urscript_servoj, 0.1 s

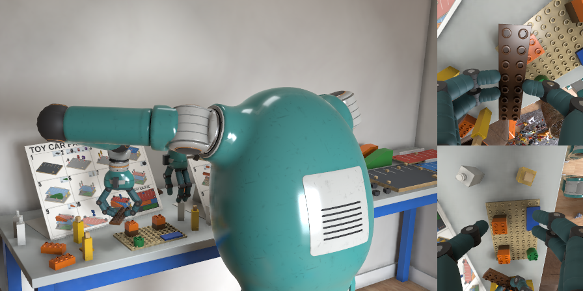R joints 92 19 -71 88 78 -91 -96, 417 82 122, 0 1 -100, -100 -4 0, 56, tips 0 -37 145, 12 36 146, -12 36 146. L joints 81 75 -82 114 -98 70 -69, 424 269 81, 1 0 -100, -61 -79 -1, 25, tips 0 23 131, 12 -19 131, -12 -19 130. Torso joints 455. Base. Camera -1074 862 714, 82 -51 -25, -53 -85 3
servoj([1.6079, 0.3373, -1.2355, 1.5305, 1.3587, -1.5805, -1.6815]) # right
rq_move(141) # right
set_thumb([0.000, -0.037, 0.145]) # right
set_index([0.012, 0.036, 0.146]) # right
set_middle([-0.012, 0.036, 0.146]) # right
servoj([1.4138, 1.3118, -1.4246, 1.9962, -1.7102, 1.2173, -1.1964]) # left
rq_move(204) # left
set_thumb([0.000, 0.023, 0.131]) # left
set_index([0.012, -0.019, 0.131]) # left
set_middle([-0.012, -0.019, 0.130]) # left
set_torso([0.455])
set_base([0.000, 0.000, 0.0000])

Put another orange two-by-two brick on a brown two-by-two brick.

servoj([1.5395, 0.4956, -1.2200, 1.7805, 1.3540, -1.5881, -1.5618]) # right
rq_move(139) # right
set_thumb([0.000, -0.038, 0.145]) # right
set_index([0.012, 0.037, 0.146]) # right
set_middle([-0.012, 0.037, 0.146]) # right
servoj([1.4567, 1.2307, -1.4427, 1.9822, -1.7177, 1.2422, -1.4295]) # left
rq_move(234) # left
set_thumb([0.000, 0.020, 0.129]) # left
set_index([0.012, -0.019, 0.132]) # left
set_middle([-0.012, -0.015, 0.129]) # left
